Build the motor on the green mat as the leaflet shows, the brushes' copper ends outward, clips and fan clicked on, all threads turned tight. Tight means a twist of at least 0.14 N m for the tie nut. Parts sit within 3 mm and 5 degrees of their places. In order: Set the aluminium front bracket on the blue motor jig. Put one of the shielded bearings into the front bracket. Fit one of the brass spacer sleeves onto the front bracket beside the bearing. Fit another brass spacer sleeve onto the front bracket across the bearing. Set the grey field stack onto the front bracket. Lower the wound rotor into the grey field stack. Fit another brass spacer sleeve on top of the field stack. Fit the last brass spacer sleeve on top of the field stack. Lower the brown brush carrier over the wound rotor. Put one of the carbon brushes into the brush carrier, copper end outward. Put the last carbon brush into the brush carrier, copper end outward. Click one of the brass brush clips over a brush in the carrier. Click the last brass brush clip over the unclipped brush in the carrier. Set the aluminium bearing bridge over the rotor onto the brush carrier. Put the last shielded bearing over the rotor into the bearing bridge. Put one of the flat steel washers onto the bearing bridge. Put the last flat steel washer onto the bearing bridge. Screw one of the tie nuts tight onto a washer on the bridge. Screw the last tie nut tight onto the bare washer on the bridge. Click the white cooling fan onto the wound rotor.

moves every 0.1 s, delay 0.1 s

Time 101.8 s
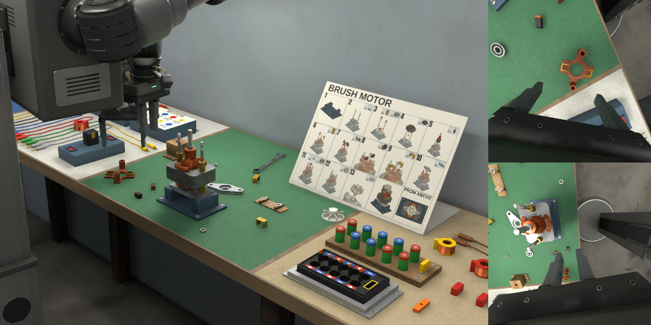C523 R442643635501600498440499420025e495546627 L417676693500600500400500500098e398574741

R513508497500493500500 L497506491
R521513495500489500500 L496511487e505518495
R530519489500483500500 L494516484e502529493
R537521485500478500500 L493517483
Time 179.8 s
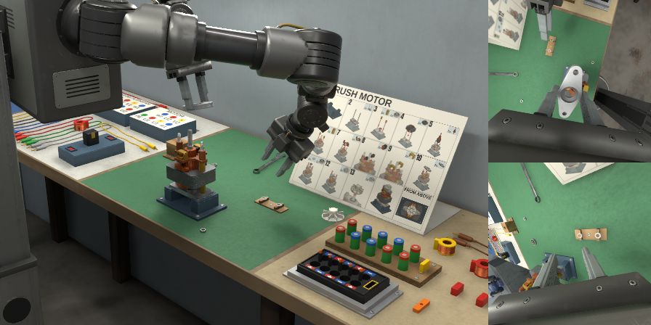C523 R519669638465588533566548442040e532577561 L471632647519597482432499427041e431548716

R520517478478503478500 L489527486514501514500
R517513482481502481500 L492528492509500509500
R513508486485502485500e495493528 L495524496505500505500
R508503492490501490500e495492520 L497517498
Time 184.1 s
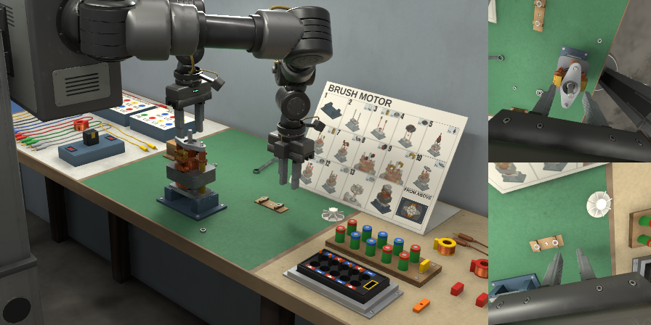C523 R529676628500600500572500430027e529571578 L467645642501600500431501427051e446552693

L496479524500498500500e486480520
L495493535500497500500
L494509544500496501500
L494518549500495501500
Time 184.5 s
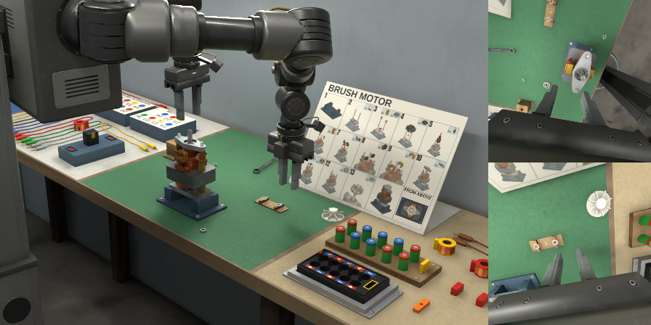C523 R529676628500600500572500430027e530571578 L466639652501600500433501426045e441544700

L494528551500495500500
L494533549500496500500
L494540543501497500500
L494545537501497500500
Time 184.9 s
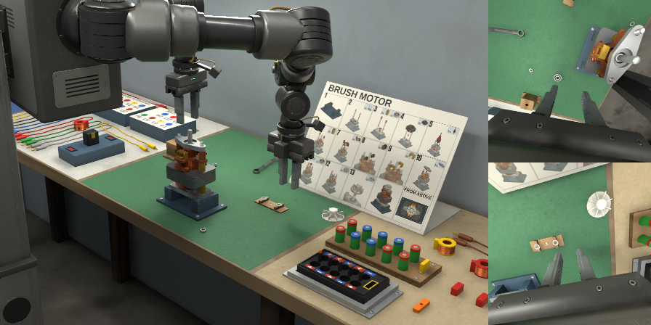C523 R529676628500600500572500430027e530571578 L463650672500600500438500422045e433551714

L496551528501497500500
L497554521
L499553512500499500500e498538500
L499550507e499535497
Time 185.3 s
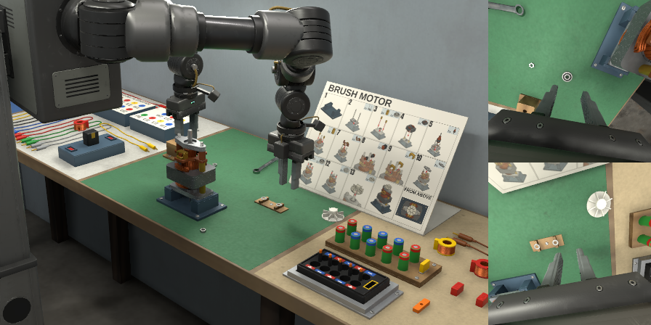C523 R529676628500600500572500430027e530571578 L462670682500600501441500420045e429566720

L500541502e500530495
L499532500e500524495
L500520499e501513496
L500511500e500507498
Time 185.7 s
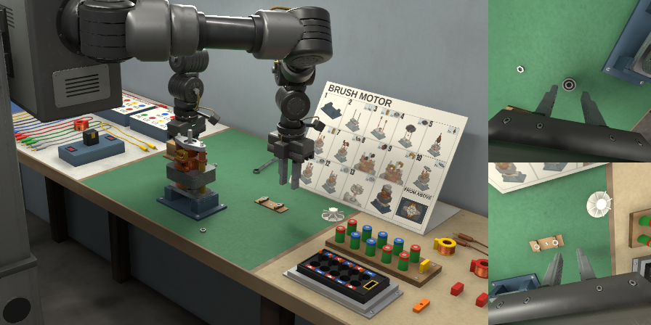C523 R529676628500600500572500430027e530571578 L462685684500600500441500419045e429578719

L500504500
hold
hold
hold
hold
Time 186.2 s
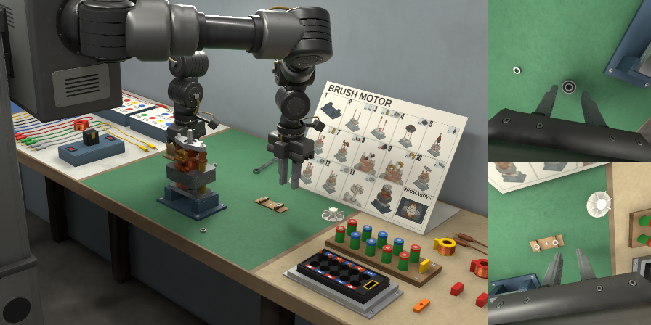C523 R529676628500600500572500430027e530571578 L461688684500600501441500419045e429580718

L501506500
L501513501
L500517501
L499516501
L500510500
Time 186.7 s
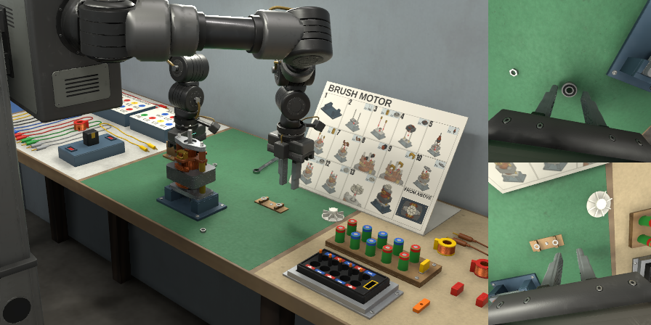C523 R529676628500600500572500430027e530571578 L462692684500600500441500419045e429583717

hold
L500500500
L500500500500500499483
hold
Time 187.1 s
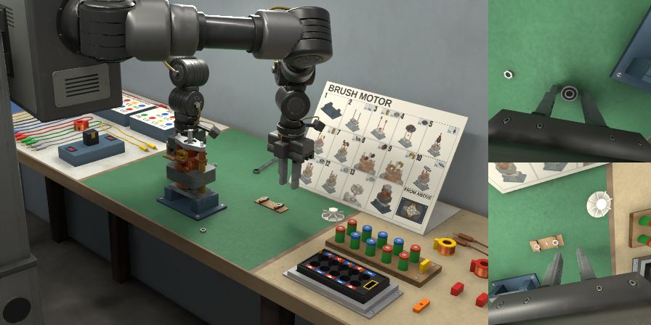C523 R529676628500600500572500430027e530571578 L462694684500600501441500419045e429585716

L500500500500500500500
hold
hold
hold
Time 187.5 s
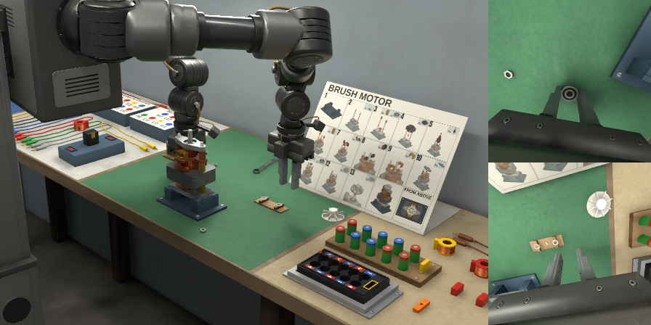C523 R529676628500600500572500430027e530571578 L462694684500600501441501419031e429585716

L500495500500500500496
L500489500
L500477499
L499467496
L500455493
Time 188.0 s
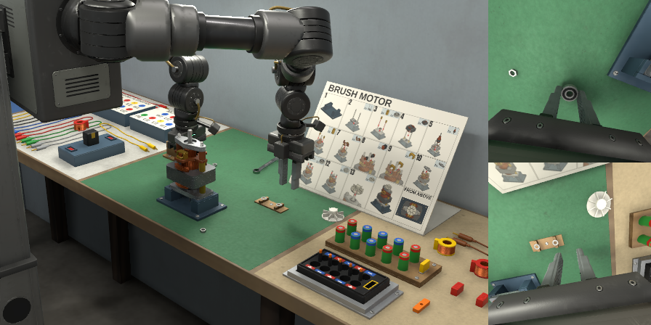C523 R529676628500600500572500430027e530571578 L462690684500600500441501419031e429582717

L500449488
L501446482
L501448476e511461492
L502450470
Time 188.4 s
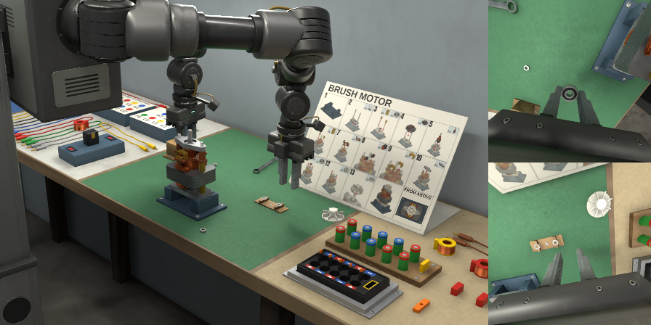C523 R529676628500600500572500430027e530571578 L462671679501600501441501419031e430569719

L502453466
L502454462
L501457460
L501461459
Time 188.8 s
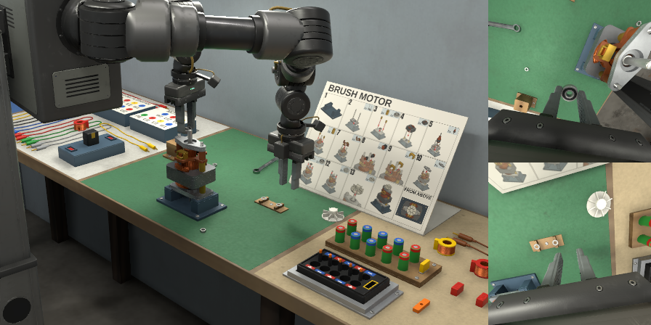C523 R529676628500600500572500430027e530571578 L463652667501600501441501419031e435555712

L501467459
L502479463
L502491469
L501501479
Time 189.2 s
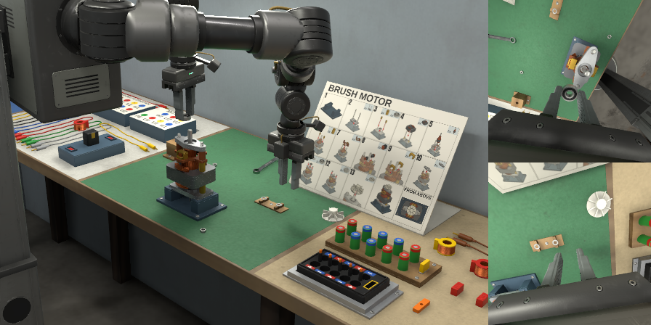C523 R529676628500600500572500430027e530571578 L463639651500600501441501419031e441546701

L500505487
L500504494
L500502498
L500500500
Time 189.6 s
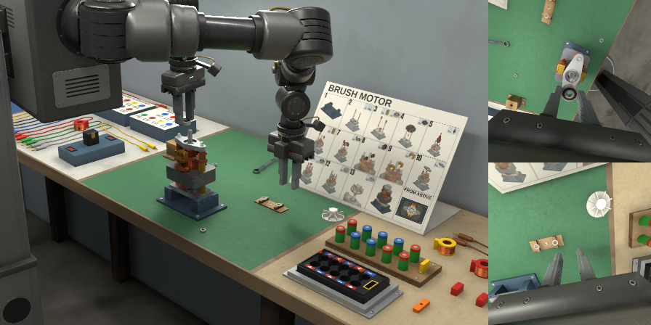C523 R529676628500600500572500430027e530571578 L464640645500600501441501419031e444547696

hold
hold
hold
L501500499
L503501498
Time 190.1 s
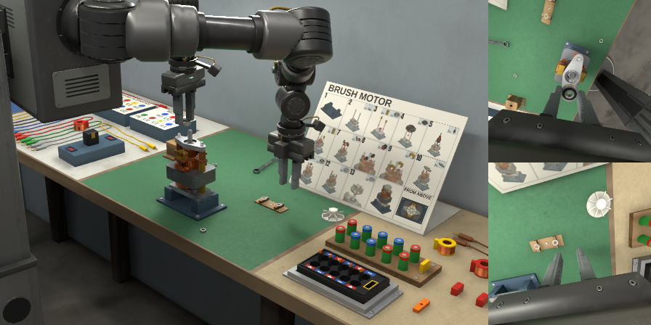C523 R529676628500600500572500430027e530571578 L464640644500600501441501419031e444547696

L504501497
L504501496
L504501496
L504502496
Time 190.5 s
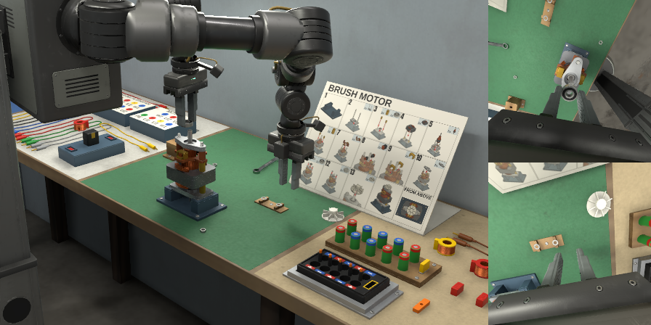C523 R529676628500600500572500430027e530571578 L465640643500600501441501419031e444548695

L505502496
L504502497
L502503498
L501505499
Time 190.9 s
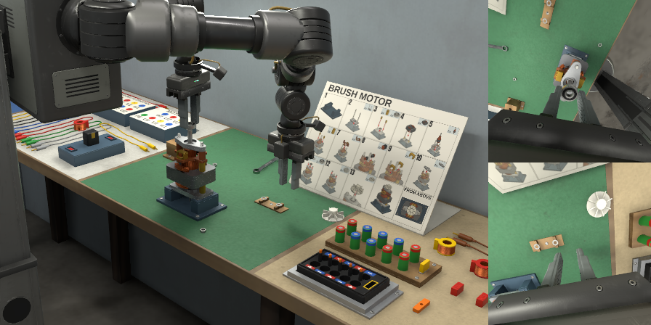C523 R529676628500600500572500430027e530571578 L467641642500600501441501419031e445548693

L500506499
L500505500
L500504500
L500503500
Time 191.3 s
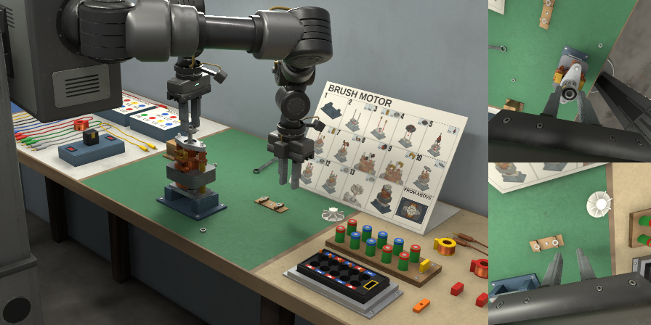C523 R529676628500600500572500430027e530571578 L467643641500600501441501419031e446550692

hold
hold
hold
L499504500
L499509500
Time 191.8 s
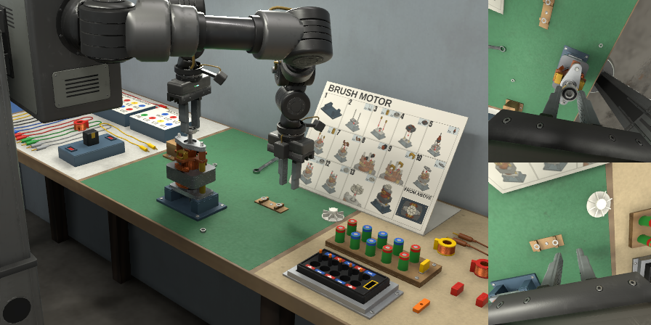C523 R529676628500600500572500430027e530571578 L467644641500600501441501419031e446551692

L500515500
L500518500e502510498
L500516500
L500509500
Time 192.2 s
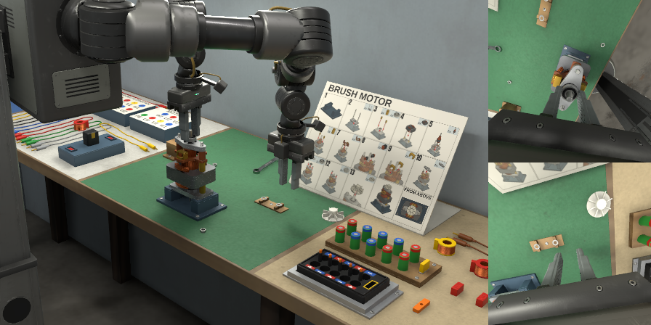C523 R529676628500600500572500430027e530571578 L467649641500600500441500419031e447554692

L500503500
L499501500500500500511
hold
hold
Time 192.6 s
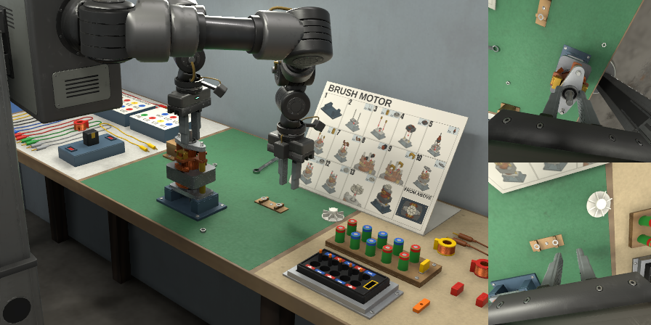C523 R529676628500600500572500430027e530571578 L467652642500600501441501419031e447556692

L500500500
hold
hold
R499501502 L500496500
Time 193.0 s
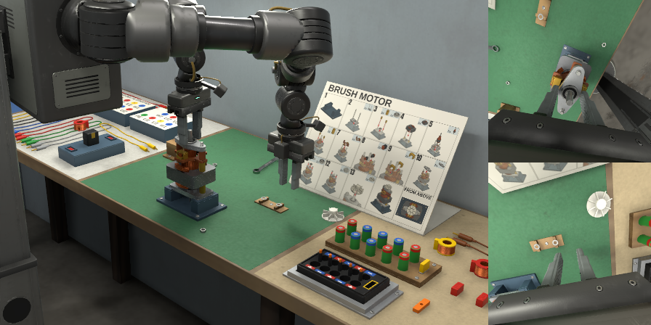C523 R529676628500600500572500430027e530571578 L467652642500600500441500419041e447556692

R497504504 L500490500
R494511508 L500479501
R491517512 L500471503500498500485
R489521515 L499468509500495500500
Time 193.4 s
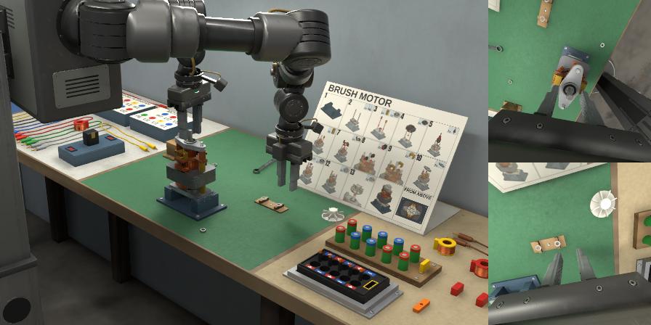C523 R528677629500600500572500430027e529572579 L467648642500600501441501419042e446553692

R490521515 L499473517500492500500e489473514
R491517512 L499487529500486500500e487478517
R494511508 L498502538500481500500e485491525
L498514547500476500500
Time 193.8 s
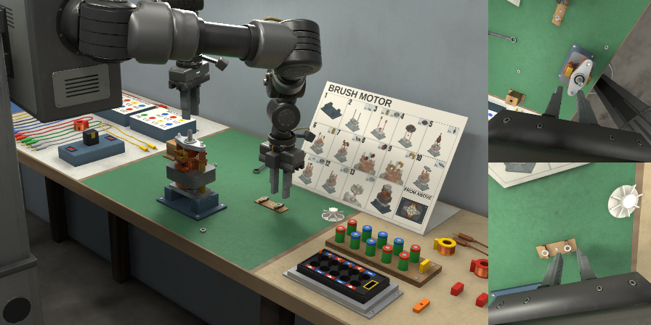C523 R524685635500600500572500430027e526579586 L467638648501600501450501414027e442543697

L498519553500474500500
R500500501 L498523556500473500500
L498523555500473500500
L498523554500473500500
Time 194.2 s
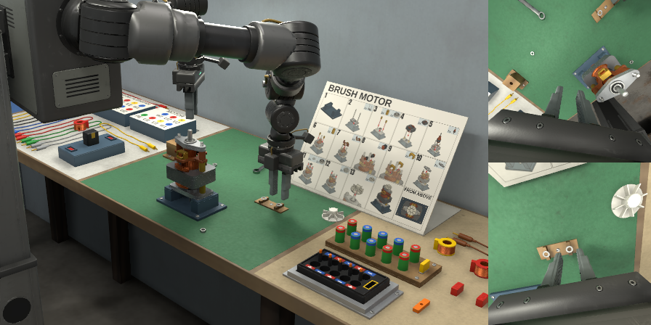C523 R523687636500600500572500430027e525580587 L466646670500600500486500401027e435548711

L498522554500473500500
L498523554501473500500
L498521552501474500500
L498519549501475500500
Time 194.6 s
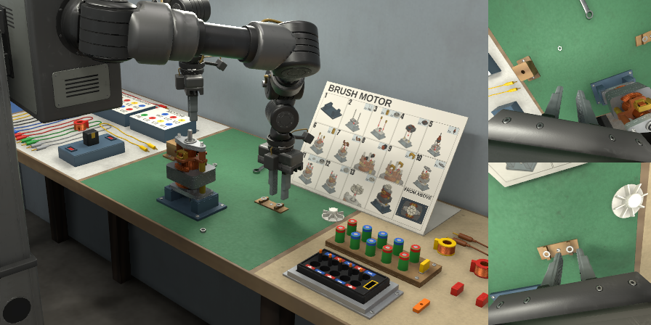C523 R523687636500600500572500430027e525580587 L466655692500600501524501403027e425555723

L498515544500478500500
L499510535500483500500
L499506526500487500500
L500502515501492499500
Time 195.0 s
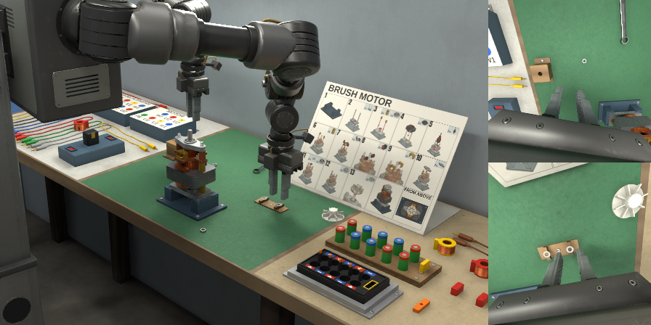C523 R523687636500600500572500430027e525580587 L465660708499600500550500413027e418561730

L500500508501496499500
hold
L500500501500499500500
hold
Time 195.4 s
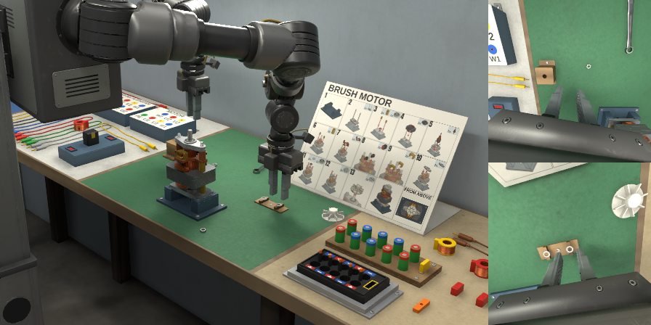C523 R523687636500600500572500430027e525580587 L465661711500600501554501416027e416562732

L500500500
hold
R500503500
R501509500
R501515500
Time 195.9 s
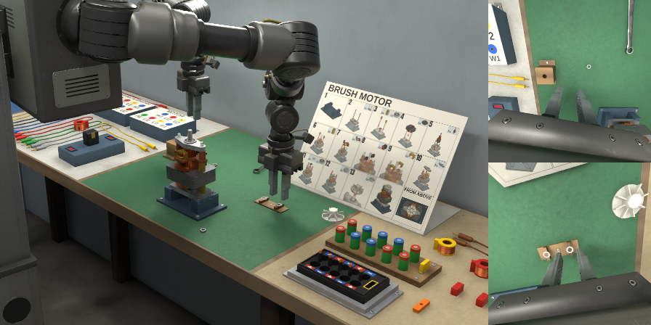C523 R523687636500600500572500430027e525580587 L465661711500600501555501416027e416562732

R500517500
R500513500
R500507499
hold
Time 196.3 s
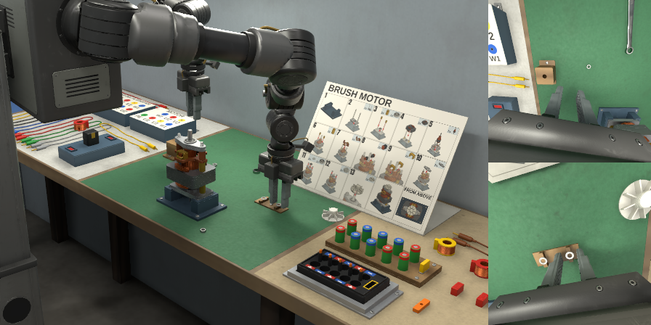C523 R524693636500600500572500430027e524584588 L465661711500600501555501416027e416562732

hold
R500500500500500500485
hold
hold
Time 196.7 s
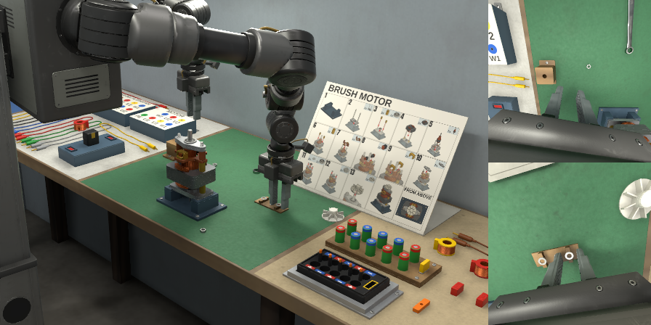C523 R523693636500600500572500430024e524585588 L465661711500600501555501416027e416562732

hold
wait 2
R500496500
R500491500
R499480500
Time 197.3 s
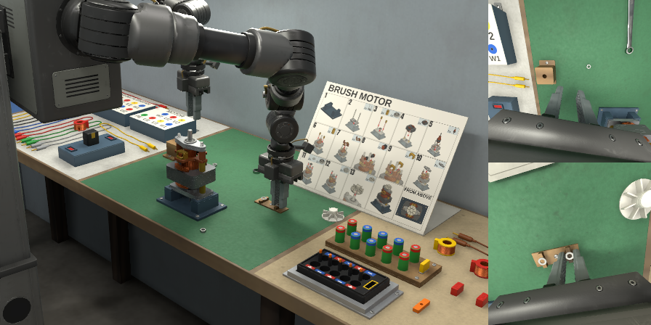C523 R523693636500600500572500430015e524584588 L465661711500600501555501416027e416562732

R497470500
R495458500
R492451499e508465493
R486449499e506462495
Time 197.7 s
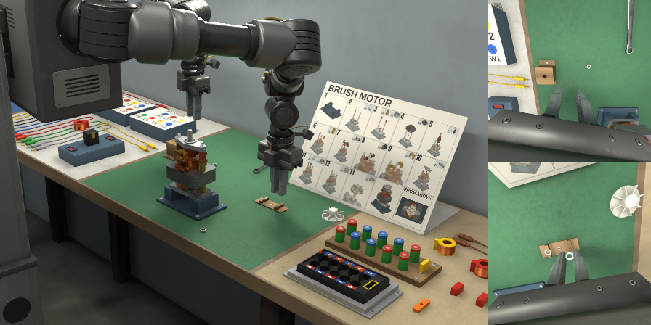C523 R523682636500600500572500430015e526577586 L465661711500600501555501416027e416562732

R480451499
R473455499
R467460497
R461465497
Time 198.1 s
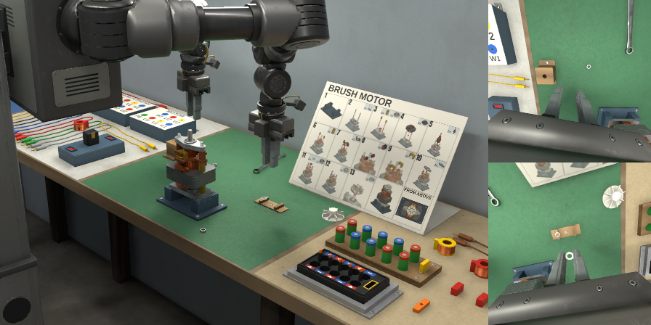C523 R515663636500600500572500430015e528563584 L465661711500600501555501416027e416562732

R457470497
R452474497
R450476498
R450481497e487480525
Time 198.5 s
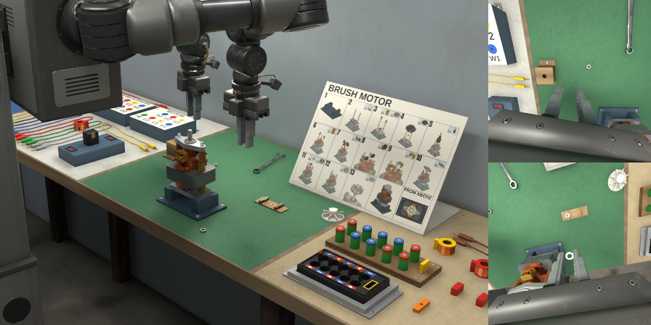C523 R499650634500600501572500430015e527556587 L465661711500600501555501416027e416562731

R452487497e483476529
R458496497e482485529
R465503498
R476506499
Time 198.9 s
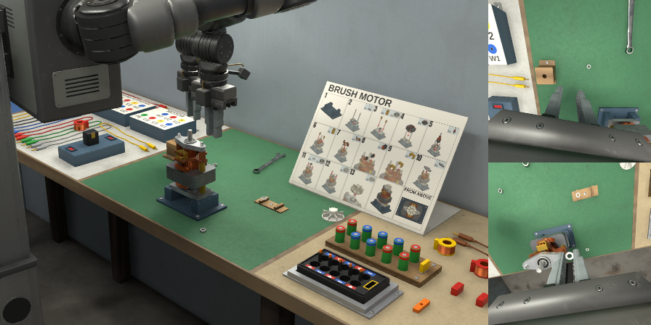C523 R480645633501600500572500430015e521548597 L465661711500600501555501416027e416562732

R486507499
hold
R498502499
hold
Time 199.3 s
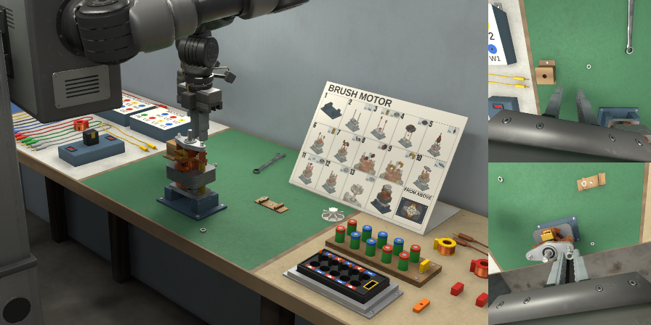C523 R474647633500600500572500430015e518550602 L465661711500600501555501416027e416562732

hold
hold
hold
R501500501
R502501501
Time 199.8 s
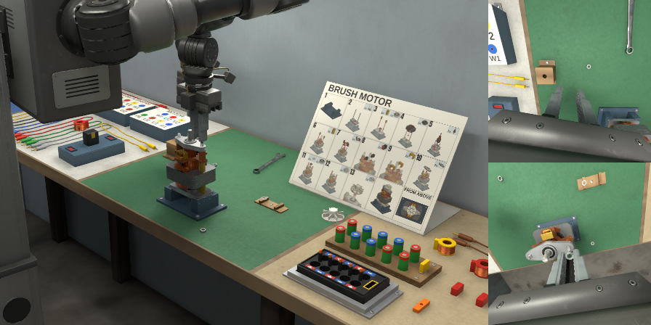C523 R473647633500600500572500430015e518551602 L465661711500600501555501416027e416562732

R502502502
R503503503
R502504503
R501505501
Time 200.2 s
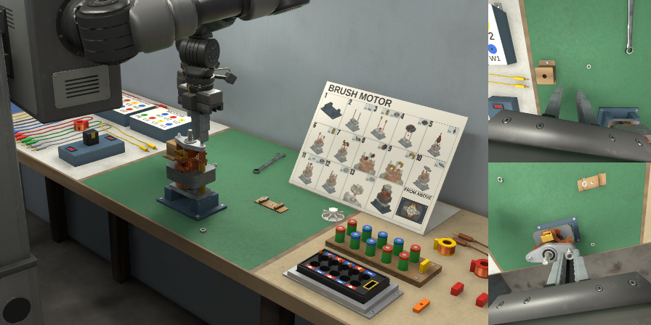C523 R474648634500600500572500430015e518551602 L465661711500600501555501416027e416562732

R500506500
R501505500
R500505500
R500505500
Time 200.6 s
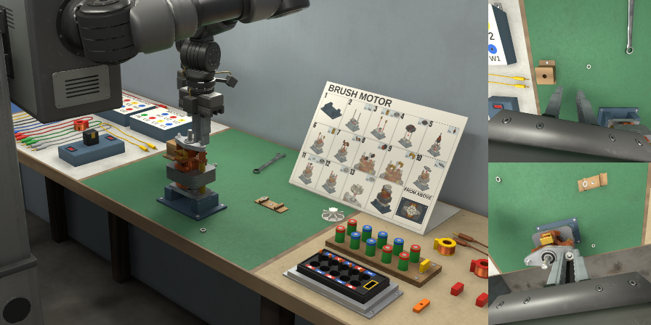C523 R474650634500600500572500430015e518553603 L465661711500600501555501416027e416562732

R500505500
R500504500
hold
hold
